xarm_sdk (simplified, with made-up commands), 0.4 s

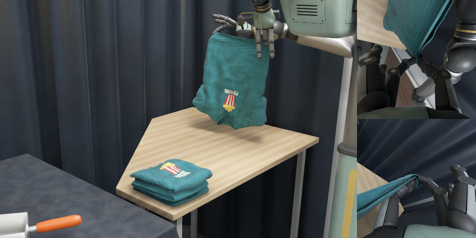R 613 -245 1156, 90 42 -13, 32 -40 86, 0, tips 0 -8 145, 23 77 145, 0 8 148, -23 78 145. L 362 -230 1156, 10 -54 -84, 35 -77 54, 0, tips 0 10 145, 23 -78 146, 0 -6 149, -23 -77 145. Base. Camera -479 1261 1353, 62 -73 -29, -76 -65 1
right.set_servo_cartesian([612.9, -244.6, 1156.5, 98.7, -29.7, 111.0])
right.set_gripper_position(0)
right.move_thumb(0.0, -8.0, 145.2)
right.move_index(23.0, 77.2, 145.2)
right.move_middle(0.0, 7.8, 147.9)
right.move_ring(-23.0, 77.6, 145.0)
left.set_servo_cartesian([361.7, -229.6, 1156.1, 147.2, 6.2, 20.2])
left.set_gripper_position(0)
left.move_thumb(0.0, 10.4, 145.3)
left.move_index(23.0, -77.5, 145.6)
left.move_middle(0.0, -6.3, 148.5)
left.move_ring(-23.0, -77.0, 145.2)
base.move(0.0, 0.0, 0.0)

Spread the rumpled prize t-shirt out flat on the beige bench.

right.set_servo_cartesian([613.1, -238.0, 1137.3, 100.0, -28.7, 109.9])
right.set_gripper_position(4)
right.move_thumb(0.0, 20.5, 127.2)
right.move_index(23.0, 78.0, 145.1)
right.move_middle(0.0, -35.1, 116.2)
right.move_ring(-23.0, 77.7, 144.9)
left.set_servo_cartesian([361.7, -223.8, 1141.0, 147.6, 5.9, 20.3])
left.move_thumb(0.0, -3.9, 139.1)
left.move_index(23.0, -76.7, 145.6)
left.move_middle(0.0, 17.7, 135.4)
left.move_ring(-23.0, -77.1, 145.1)
base.move(0.0, -0.2, 0.0)
